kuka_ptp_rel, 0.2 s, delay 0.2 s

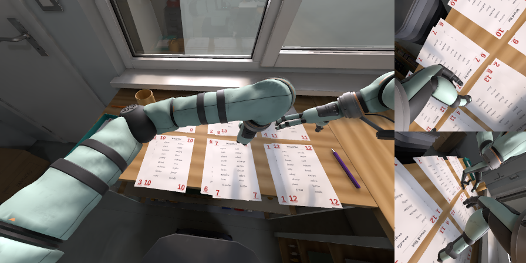R joints 52 80 -23 105 135 -82 -37, 525 -275 104, 21 2 -98, 3 100 3, 81, tips 13 -22 97, 18 100 98, 3 101 98. L joints 97 13 -59 87 110 -128 -55, 519 -102 90, 75 -10 -65, 64 -9 76, 17, tips 12 -19 104, 13 -60 105, 6 -37 63. Torso joints 120. Base. Head 6 36. Camera 235 7 451, 59 9 -80, 10 -99 -3

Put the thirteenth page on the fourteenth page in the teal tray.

R: PTP_REL {A1 7.51, A2 -7.90, A3 -5.89, A4 -7.90, A5 0.61, A6 -3.49, A7 5.28}
L: PTP_REL {A1 -2.03, A2 -2.11, A3 0.77, A4 -4.32, A5 -4.63, A6 1.68, A7 -3.95}
L: GRIP(17.1)
SET_torso({t1 -0.8})
